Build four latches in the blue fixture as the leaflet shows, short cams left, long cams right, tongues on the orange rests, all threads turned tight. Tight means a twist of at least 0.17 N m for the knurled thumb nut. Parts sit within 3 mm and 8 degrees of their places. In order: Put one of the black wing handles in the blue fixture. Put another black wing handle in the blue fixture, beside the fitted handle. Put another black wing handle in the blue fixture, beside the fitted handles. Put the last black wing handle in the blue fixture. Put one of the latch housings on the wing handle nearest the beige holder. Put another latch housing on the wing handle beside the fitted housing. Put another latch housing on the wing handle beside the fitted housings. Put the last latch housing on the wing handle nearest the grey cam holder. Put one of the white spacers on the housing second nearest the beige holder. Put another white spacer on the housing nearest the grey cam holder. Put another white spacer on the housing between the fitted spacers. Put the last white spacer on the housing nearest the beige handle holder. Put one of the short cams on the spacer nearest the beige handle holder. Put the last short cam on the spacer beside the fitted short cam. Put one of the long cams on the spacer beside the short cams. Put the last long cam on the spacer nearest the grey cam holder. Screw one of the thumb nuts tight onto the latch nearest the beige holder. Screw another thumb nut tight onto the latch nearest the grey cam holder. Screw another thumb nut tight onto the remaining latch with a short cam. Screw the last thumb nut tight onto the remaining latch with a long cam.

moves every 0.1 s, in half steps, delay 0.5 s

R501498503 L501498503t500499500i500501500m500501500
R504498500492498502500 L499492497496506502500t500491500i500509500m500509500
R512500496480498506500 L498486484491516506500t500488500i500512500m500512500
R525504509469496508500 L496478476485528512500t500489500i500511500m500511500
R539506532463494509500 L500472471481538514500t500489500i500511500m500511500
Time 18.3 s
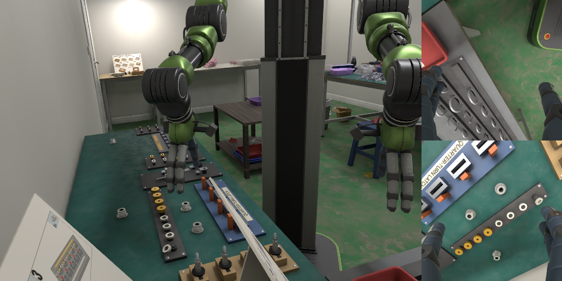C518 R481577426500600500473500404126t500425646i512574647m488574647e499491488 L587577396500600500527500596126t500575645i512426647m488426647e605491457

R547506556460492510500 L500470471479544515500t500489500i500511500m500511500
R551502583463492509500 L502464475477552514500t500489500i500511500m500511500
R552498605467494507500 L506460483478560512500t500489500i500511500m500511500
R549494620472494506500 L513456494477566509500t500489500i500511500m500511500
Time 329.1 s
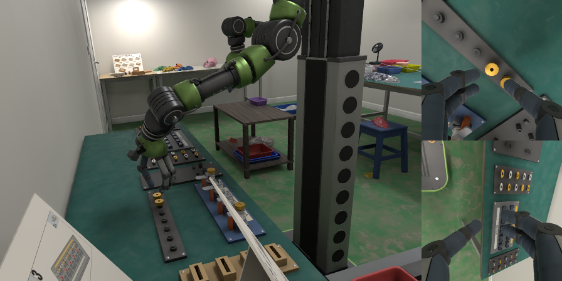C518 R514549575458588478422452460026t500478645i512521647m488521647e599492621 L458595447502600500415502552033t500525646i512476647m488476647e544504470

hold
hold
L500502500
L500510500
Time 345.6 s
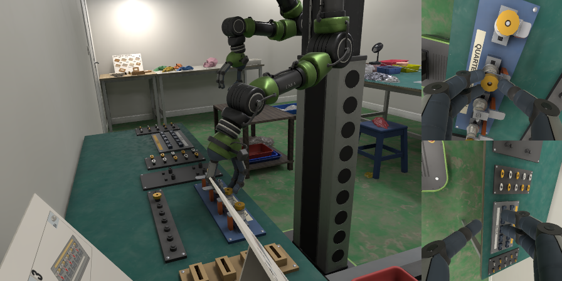C518 R514549575458588478422452460026t500478645i512521647m488521647e599492621 L505594436502600500412502453016t500516645i512483646m488484647e588514491

L500500503500626503500
L499498502500632503500
L500498503502634501500
L502498501502634501500
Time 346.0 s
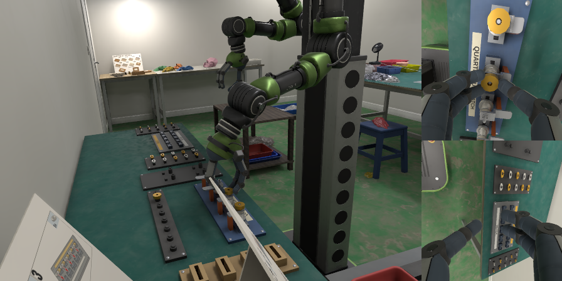C518 R514549575458588478422452460026t500478645i512521647m488521647e599492621 L506594436503600500404503473016t500516645i512483646m488484646e587514491

L502498501503636500500
L502498501503636500500
L502498501501636498500
L504500501501634498500
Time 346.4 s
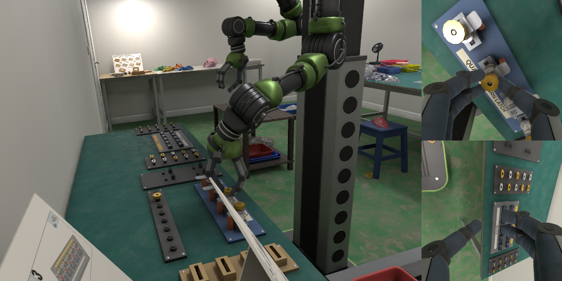C518 R514549575458588478422452460026t500478645i512521647m488521647e599492621 L506594436502600498414503552016t500516645i512483646m488484646e580514485

L504500501497634500500
L506500502492634504500
L506498502488634506500
L507500500486634502500
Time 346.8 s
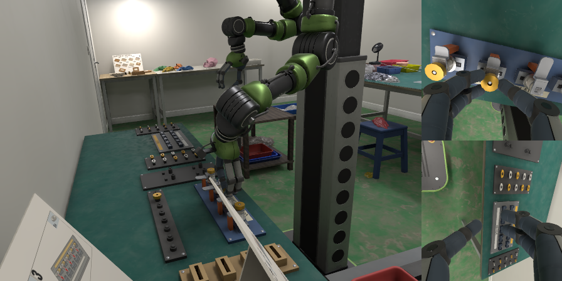C518 R514549574458588478422452460026t500478645i512521647m488521647e599492621 L506594436500600498467502594016t500516645i512483646m488484646e573514479

L506500499490636498500
L502498497493636493500
L501498496498636486500
L499498494501634484500
